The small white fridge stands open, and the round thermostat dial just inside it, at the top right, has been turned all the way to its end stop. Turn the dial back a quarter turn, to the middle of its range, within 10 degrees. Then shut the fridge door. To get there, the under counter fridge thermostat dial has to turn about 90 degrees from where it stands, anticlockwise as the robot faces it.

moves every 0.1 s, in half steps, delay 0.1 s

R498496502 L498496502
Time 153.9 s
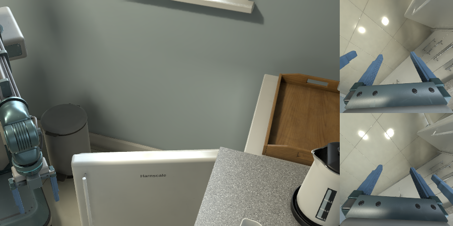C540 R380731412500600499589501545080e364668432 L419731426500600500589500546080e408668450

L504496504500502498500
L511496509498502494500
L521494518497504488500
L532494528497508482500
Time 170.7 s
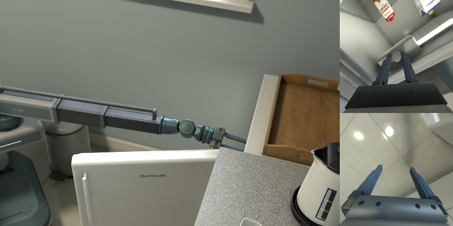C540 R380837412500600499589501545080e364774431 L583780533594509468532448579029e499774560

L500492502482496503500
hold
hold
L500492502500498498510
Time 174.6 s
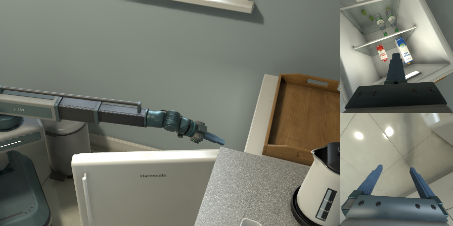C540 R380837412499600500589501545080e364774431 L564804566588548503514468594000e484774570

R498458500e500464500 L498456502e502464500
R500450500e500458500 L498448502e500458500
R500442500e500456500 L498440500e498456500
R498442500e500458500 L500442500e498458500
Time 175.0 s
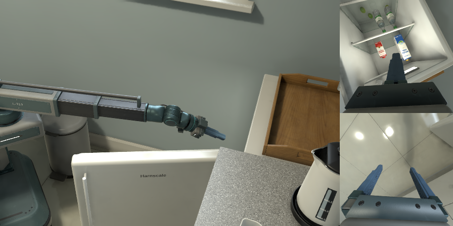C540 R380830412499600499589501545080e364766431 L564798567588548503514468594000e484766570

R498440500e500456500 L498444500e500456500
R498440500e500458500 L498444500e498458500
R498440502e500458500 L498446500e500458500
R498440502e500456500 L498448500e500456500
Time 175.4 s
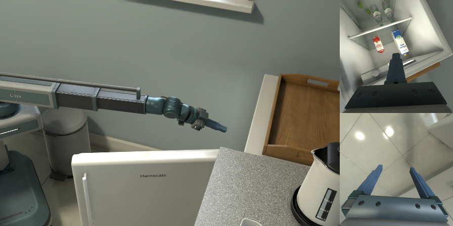C540 R380819412499600500589501545080e364756431 L565785566588547503513468594000e484756570

R498438500e500456500 L498446502e500456500
R498440500e500456500 L498446502e500456500
R498440500e500458500 L498448500e500458500
R500440500e500458500 L498448500e500458500
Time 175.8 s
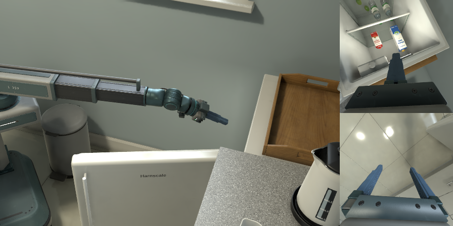C540 R380809412499600500589501545080e364746431 L565775567588547503513468594000e484746570

R498442500e500458500 L498448500e500458500
R498440500e500458500 L498446500e500458500
R498442500e500458500 L498446500e500458500
R498446500e500458500 L498452500e500458500
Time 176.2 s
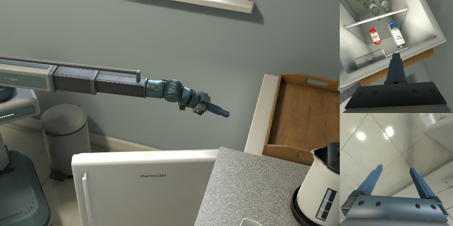C540 R380799412499600500589501545080e364736431 L565765566588547503514468594000e484736570

R498454502e500458500 L498460502e504458500
R498468502e500470500 L496470502e502470502
R498484500e500488500 L498484500e500488500
hold
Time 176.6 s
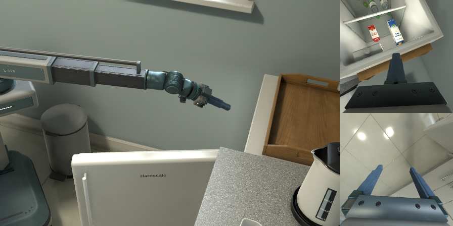C540 R380790412500600500589501545080e364727431 L565758567588548503514469594000e484727570

L498496500
hold
hold
L491494491
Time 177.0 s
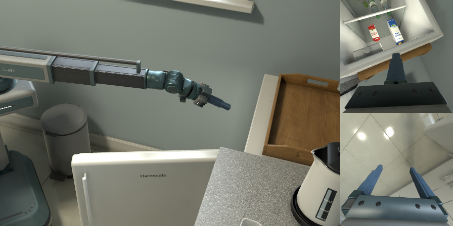C540 R380790412500600500589501545080e364727431 L565758566588548503514469594000e484727570

L482496479502502500500
L473496466504502500500
L464496455506502500500
L453494437508504499500
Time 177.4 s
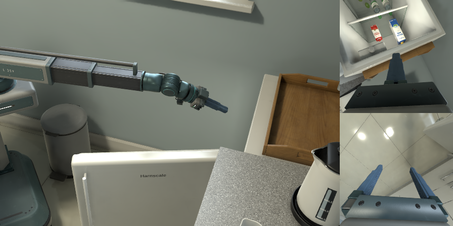C540 R380790412499600499589501545080e364727431 L561758561587548503515467593000e481727566

L446494428510506499500
L442492420510506499500
L442490418512506497500
L440488418512506497500
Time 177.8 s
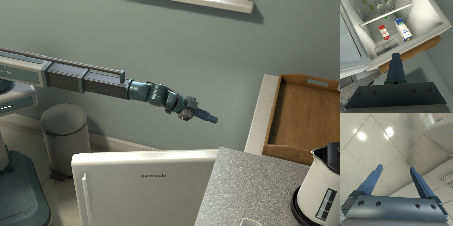C540 R380790412499600499589501545080e364727431 L549757544588547503519459589000e471727553

L439486416512506495500
L439486416514508495500
L442484420514508495500
L440484420514506495500
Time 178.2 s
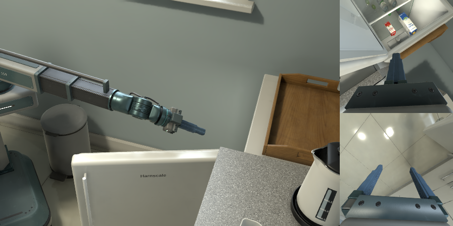C540 R380790412499600499589501545080e364727431 L536755525590544503522450584000e458727537

L438484419514506495500
L436488421514504497500
L434490423512502497500
L430496427510500501500
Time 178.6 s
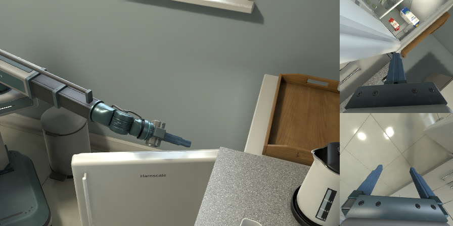C540 R380790412499600499589501545080e364727431 L522753507591541505523440577000e445727521

L425504432510496505500
L421514440511492511500
L418524448511488515500
L415532460512484521500
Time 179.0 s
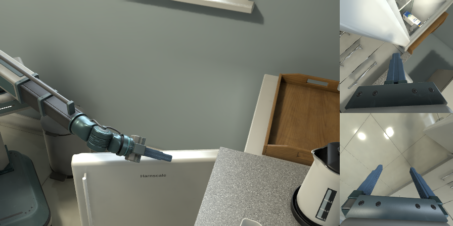C540 R380790412500600499589501545080e364727431 L505755492589545512523435573000e433727505

L414538470512480525500
L416538482512480527500
L421536490510480527500
L425534496510480527500
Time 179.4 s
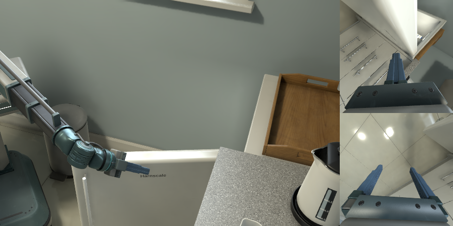C540 R380790412500600500589501545080e364727431 L489763487578557527524433570000e424727490

L432528499510482527500
L442522502510484523500
L454514503508486519500
L466510503505490514500
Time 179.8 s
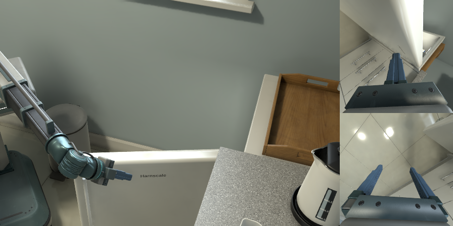C540 R380790412500600500589501545080e364727431 L472770486559568543528433569000e420727482

L478504502503494510500
L488500503
hold
hold
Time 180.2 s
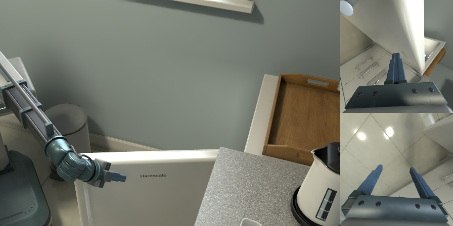C540 R380790412500600500589501545080e364727431 L469772486554571546529433568000e420727479

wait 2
L497496512
L494496527498500498500
L493496537496500496500
L491496543496500496500
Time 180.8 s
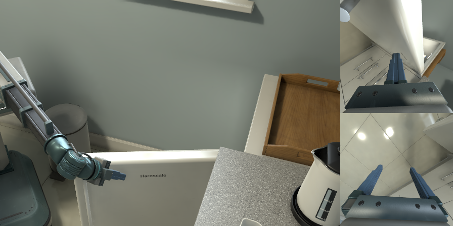C540 R380790412500600500589501545080e364727431 L468772489554571546529433569000e419727482

L492494555496502496500
L492494573496500494500
L493494589493500492500
L496494601491498493500
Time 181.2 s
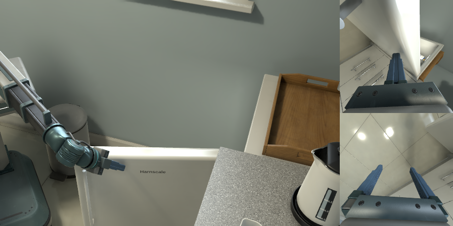C540 R380790412500600500589501545080e364727431 L467771501557571543527435571000e415727495

L502494606489498493500
L510494608487496491500
L516494607487494491500
L522494605485494491500
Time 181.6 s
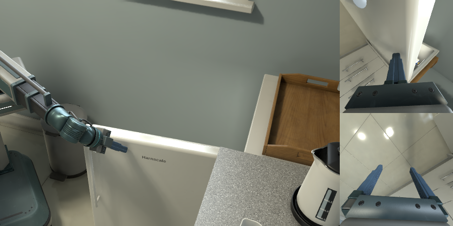C540 R380790412500600500589501545080e364727431 L468771523561570537523440577000e412727518

L530494602483494489500
L536494600483492489500
L541494595481490489500
L549494595479488490500
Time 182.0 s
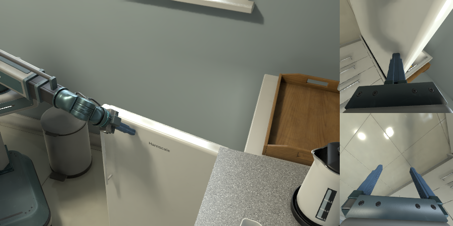C540 R380790412500600500589501545080e364727431 L475771545564570531515449584000e413727541

L555494592477486488500
L561494586475486488500
L566494581475486488500
L572494579473484490500
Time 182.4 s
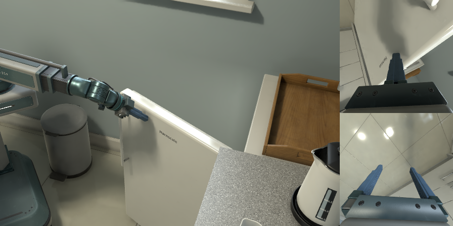C540 R380790412500600500589501545080e364727431 L485771563567570526504462592000e421727559

L576494572473484490500
L579494568473484490500
L583494562473484490500
L587494558473486492500
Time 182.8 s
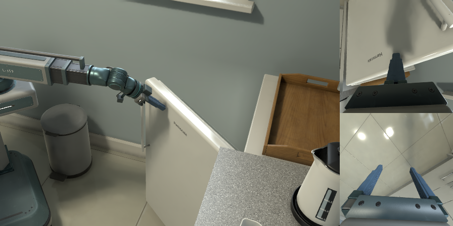C540 R380790412500600500589501545080e364727431 L502770579570569519491482598000e435727575

L592494551473488492500
L596494545473488494500
L597494539475488494500
L599494533478490496500
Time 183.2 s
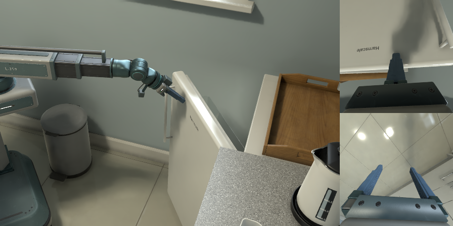C540 R380790412500600500589501545080e364727431 L525770593572568512479506598000e454727587

L600494526478492496500
L602494520480494498500
L597494513482496497500
L591494507484496497500
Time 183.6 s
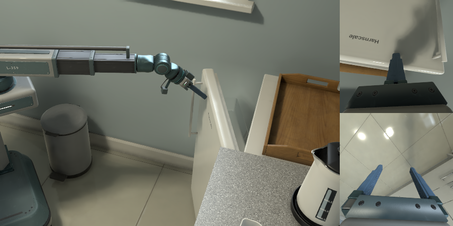C540 R380790412500600500589501545080e364727431 L548770598573568505473523593000e476727596

L580494500486498499500
L572494497488500499500
L560494495490500499500
L552494494492500499500
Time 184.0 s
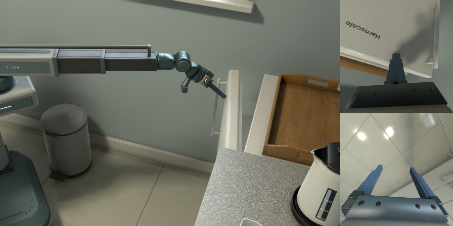C540 R380790412500600500589501545080e364727431 L567770599574568499471533590000e494727600

L542494493494500498500
L534494493496500498500
L526494494496500500500
L520494494496500500500
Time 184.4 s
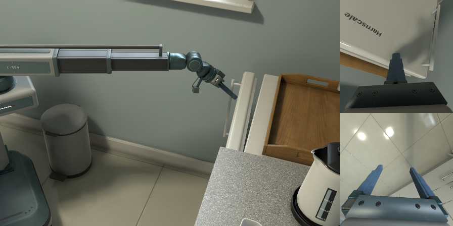C540 R380790412500600499589501545080e364727431 L577769598574567496471537588000e505727600

L512494497
hold
hold
hold
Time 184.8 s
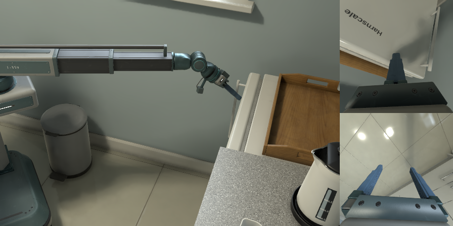C540 R380790412500600499589501545080e364727431 L580769597574567495471539587000e508727600

hold
L486494503
L472494506498498498540
L454492507498498498540
L439492511498498498540
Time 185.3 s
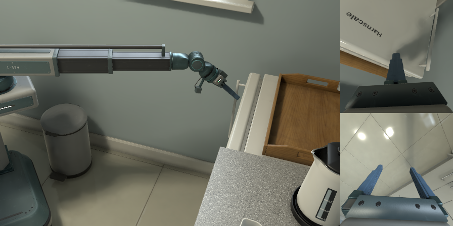C540 R380790412499600500589501545080e364727431 L578769597574567495471539587000e505727601

L423490514498498496540
L415490515496498496540
L421490512496496498540
L433492509498496498540
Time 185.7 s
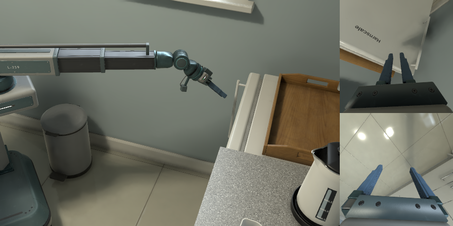C540 R380790412499600500589501545080e364727431 L564768599575566494470541586019e489727603

L452492506498498498539
L466494505
L482496501
L494496500
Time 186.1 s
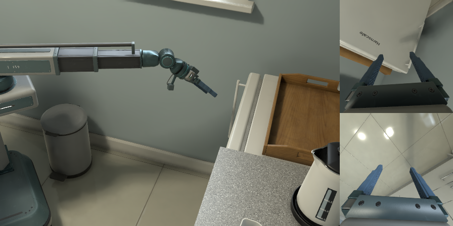C540 R380790412499600500589501545080e364727431 L550768601576564495469544584080e477727604

hold
hold
hold
hold
